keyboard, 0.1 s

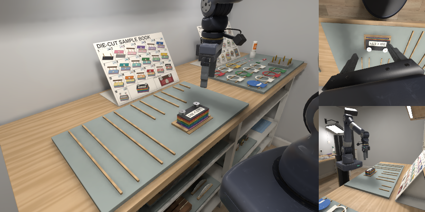R 160 237 597, 0 100 1, -46 1 -89, 90. Base. Camera 428, -1 50 87, 100 2 0

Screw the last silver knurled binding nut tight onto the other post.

> d4 r7 s7
